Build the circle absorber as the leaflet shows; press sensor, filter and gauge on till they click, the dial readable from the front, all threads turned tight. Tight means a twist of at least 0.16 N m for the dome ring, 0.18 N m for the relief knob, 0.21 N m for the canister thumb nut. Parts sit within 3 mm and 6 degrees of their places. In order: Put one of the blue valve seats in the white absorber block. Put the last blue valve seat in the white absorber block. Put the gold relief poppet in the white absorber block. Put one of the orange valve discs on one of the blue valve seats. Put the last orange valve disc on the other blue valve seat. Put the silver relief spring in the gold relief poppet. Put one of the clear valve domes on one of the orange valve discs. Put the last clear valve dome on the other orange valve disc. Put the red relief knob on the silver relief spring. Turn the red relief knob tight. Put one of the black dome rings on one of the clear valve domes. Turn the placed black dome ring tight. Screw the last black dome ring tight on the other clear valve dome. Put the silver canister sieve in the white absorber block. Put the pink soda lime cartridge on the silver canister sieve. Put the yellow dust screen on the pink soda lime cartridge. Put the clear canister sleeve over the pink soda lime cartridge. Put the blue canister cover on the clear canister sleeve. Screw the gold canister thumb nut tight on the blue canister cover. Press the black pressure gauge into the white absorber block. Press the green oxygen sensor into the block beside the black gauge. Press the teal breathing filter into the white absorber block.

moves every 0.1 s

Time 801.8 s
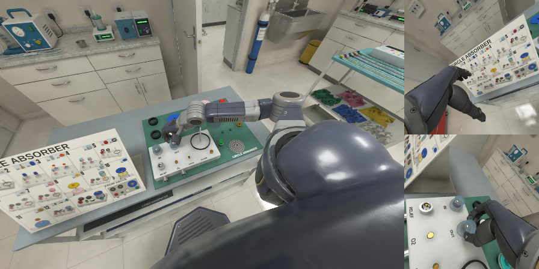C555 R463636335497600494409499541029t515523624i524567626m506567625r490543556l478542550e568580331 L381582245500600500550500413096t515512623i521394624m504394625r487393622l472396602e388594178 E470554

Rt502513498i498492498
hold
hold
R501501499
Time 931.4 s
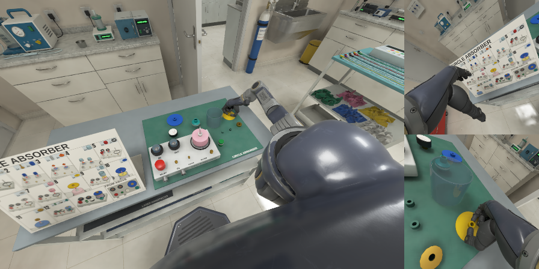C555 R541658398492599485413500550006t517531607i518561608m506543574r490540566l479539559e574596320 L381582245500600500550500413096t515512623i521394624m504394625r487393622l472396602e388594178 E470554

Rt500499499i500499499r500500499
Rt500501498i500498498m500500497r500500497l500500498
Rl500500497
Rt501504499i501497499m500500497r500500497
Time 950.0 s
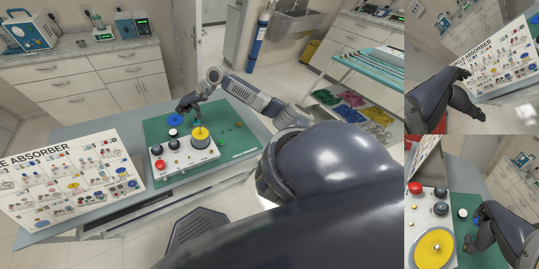C555 R480621360496599484403500524028t516516608i516573608m506544574r490540566l479539560e574588324 L381582245500600500550500413096t515512623i521394624m504394625r487393622l472396602e388594178 E470554

R475507528501502500500t500504497i500498500e473496517
R475510527501502500500t500503499e472497515
R476512527502502500500t500500499i500498499e471498513
R477514526502503500500t501503499i501496498m500500498r500501499l500500498e471499511
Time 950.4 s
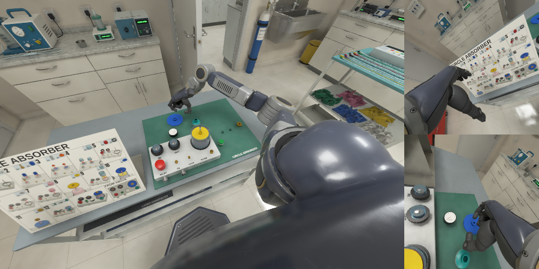C555 R469626372496599485404501527023t516520606i517571608m506544574r490540566l479539560e562586331 L381582245500600500550500413096t515512623i521394624m504394625r487393622l472396602e388594178 E470554

R478516525t500499500i500499500m500499500r500500501l501500500e470501509
R479519523501502500500t500501500i500498500m500500499r500500499l500500499e470502507
R481521521t500501501i500502501m500500501r500500501l500500501e472502504
R486520516501501500500t500501500i500499500
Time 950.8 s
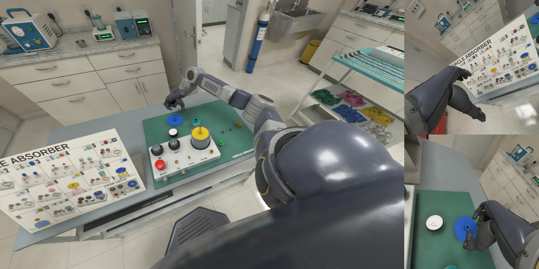C555 R460634383496599486404501529021t516521607i517570608m506544574r490540566l479539559e549586335 L381582245500600500550500413096t515512623i521394624m504394625r487393622l472396602e388594178 E470554

R490519511t501501500i500502500
R493518508501501501500t500501500
R495517506
R497517504501501500500
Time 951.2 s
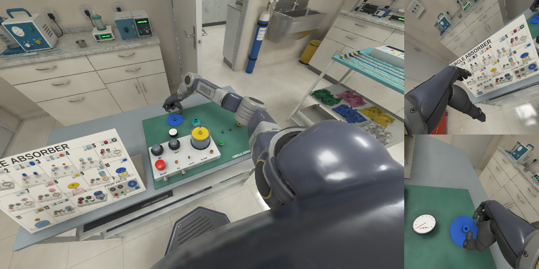C555 R457643386496599486405500530020t517522607i517572607m506544574r490540566l478539560e542589335 L381582245500600500550500413096t515512623i521394624m504394625r487393622l472396602e388594178 E470554

R498518503
R499518502
R499517501
R500512500
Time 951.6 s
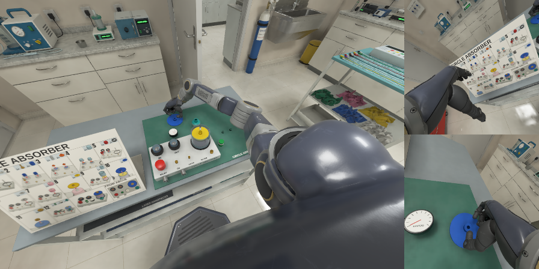C555 R456650387496599487405500531020t517522607i517572607m506544574r490540566l479539560e538592334 L381582245500600500550500413096t515512623i521394624m504394625r487393622l472396602e389594178 E470554

R501508499
hold
hold
hold
hold
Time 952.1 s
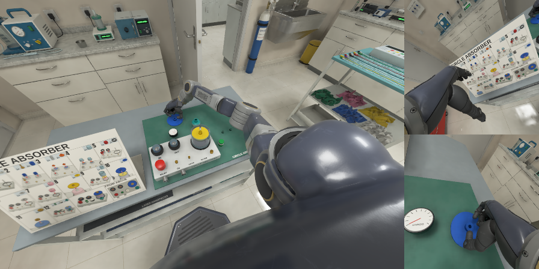C555 R456652387496599487405500531020t517522607i517572607m506544574r490540566l479539560e537593333 L381582245500600500550500413096t515512623i521394624m504394625r487393622l472396602e389594178 E470554

R501503500
R502507500t500503499i500498499m500500499r500500499l500500499
R501509500t500502500i500498500m499500500r499500500l501500500
R501509499t500502500i500498500m500500499r500500499l500500499
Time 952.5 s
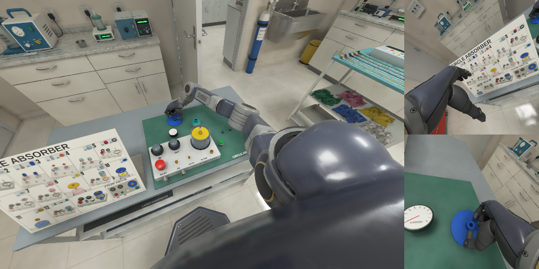C555 R457655388496599487405500531018t517524606i517570607m506544574r490540566l479539559e536594333 L381582245500600500550500413096t515512623i521394624m504394625r487393622l472396602e388594178 E470554

R501506499t500502500i500498501m500500501r500500501l500500501
R501503499t501503500i501496501
Rt501503500i501495500l501500500
Rt501503500i501495500
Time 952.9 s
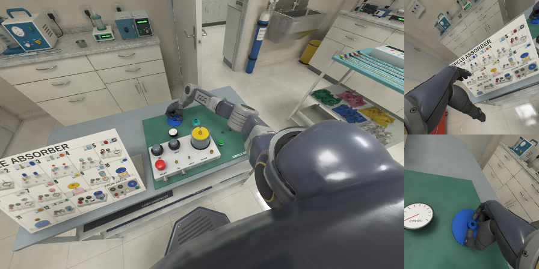C555 R457657388496599487405500531012t517527606i518566608m506544575r490540567l479539560e536594332 L381582245500600500550500413096t515512623i521394624m504394625r487393622l472396602e389594178 E470554

Ri500495500
Rt500502500i500495500
Rt500499499i500499499m500500499r500500499
Rt500502498i501497498m500500497r500500497l500500498
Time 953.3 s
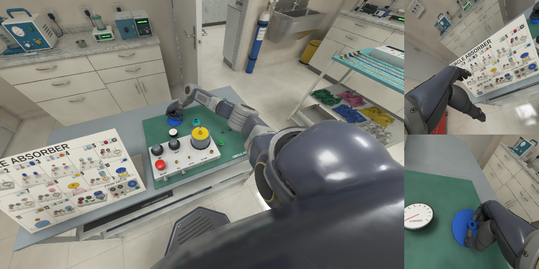C555 R457657388496599487405500531011t517527606i518563608m506544574r490540566l479539559e536594332 L381582245500600500550500413096t515512623i521394624m504394625r487393622l472396602e389594178 E470554

R501499499
R501496499t500504499i500496499m500500497r500500497l500500497
R501490499m500500497r500500497e502494503
R501482499m500500497r500500497l501501498e506491504
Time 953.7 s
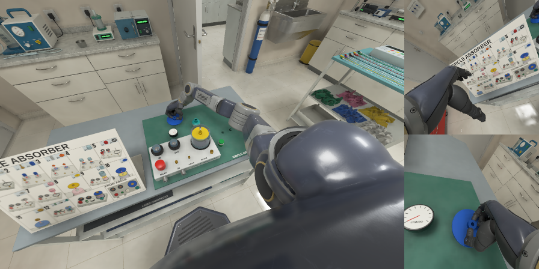C555 R457654388496599487405500531009t518529606i518563608m506544570r490540562l479539556e537593333 L381582245500600500550500413096t515512623i521394624m504394625r487393622l472396602e389594178 E470554

R506470494i501495498m500500497r500500497l501501498e517490504
R512459487m500500497r500500497l500501498e529489503
R522455477e540491499
R529456468m500500497r500501498l500501498e546492495
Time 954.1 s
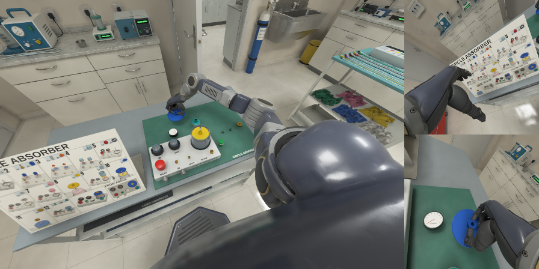C555 R463637380496599488405500531009t518529606i518563608m506544566r490540559l479541554e549589333 L381582245500600500550500413096t515512623i521394624m504394625r487393622l472396602e389594178 E470554

R533459463e547494490
R534462460e544494487
R535465459m500501499r499501499e542494484
R537469458e540495481
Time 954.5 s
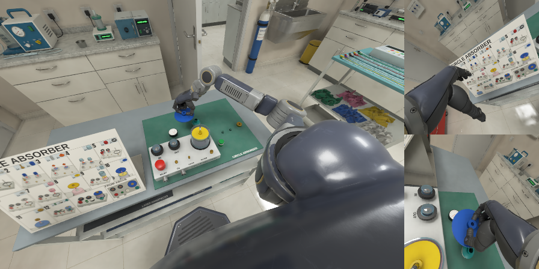C555 R476622365496599488405500531009t518529606i518563608m506544564r490541558l479541552e570587328 L381582245500600500550500413096t515512623i521394624m504394625r487393622l472396602e388594178 E470554

R538474456e540498476
R538479457e537500473
R533486462e530502474
R526493470e522504477
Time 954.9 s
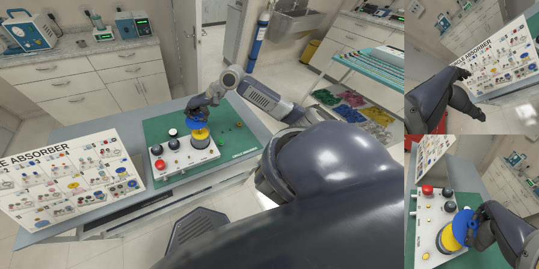C555 R493613346496599488405500531010t518529606i518563608m506545564r490542557l478541552e586586316 L381582245500600500550500413096t515512623i521394624m504394625r487393622l472396602e388594178 E470554

R515501482e512505484
R506506492e505505492
R502506498
R501504499
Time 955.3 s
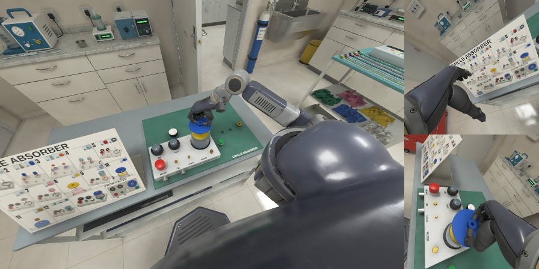C555 R496615342496599487405500531010t518529606i518563608m506545564r490542557l478541552e589588311 L381582245500600500550500413096t515512623i521394624m504394625r487393622l472396602e388593178 E470554

hold
hold
hold
hold
R500501500
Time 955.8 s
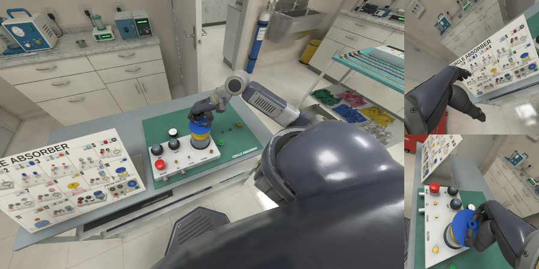C555 R495615342496599487405500531010t518529606i518563608m506545564r490542557l478541552e589589311 L381582245500600500550500413096t515512623i521394624m504394625r487393622l472396602e388593178 E470554

R500503500
R501504500
R501503500
R501502499
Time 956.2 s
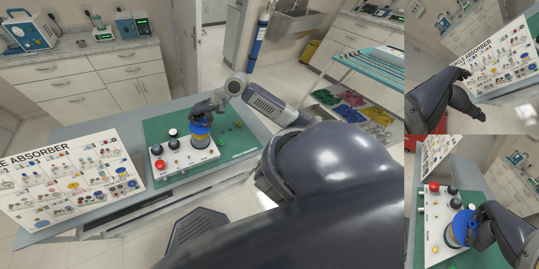C555 R495617343496599487405500531010t518529606i518563608m506545564r490542557l478541552e589590310 L381582245500600500550500413096t515512623i521394624m504394625r487393622l472396602e388593178 E470554

R500502499
hold
hold
hold
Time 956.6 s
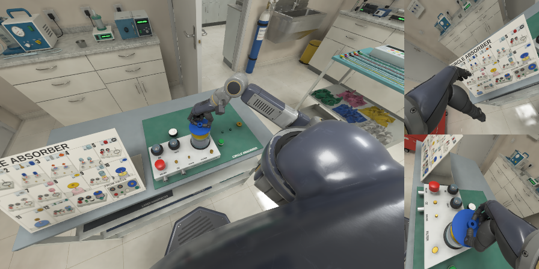C555 R495618343496599487405500531010t518529606i518563608m506545564r490542557l478541552e589590310 L381582245500600500550500413096t515512623i521394624m504394625r487393622l472396602e388593178 E470554

R501505499
R501510499
R501515499
R501516499
